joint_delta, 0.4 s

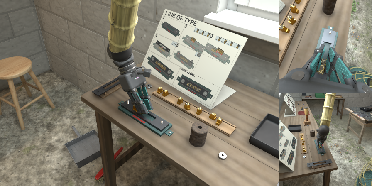R joints 114 22 22 102 92 58 -18, 706 -332 812, -2 -50 -86, -100 7 -2, 15. Torso joints 705. Base. Camera 150 -764 1416, 62 50 -61, 63 -77 0

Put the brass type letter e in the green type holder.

R495499506493512502488485 B500500499
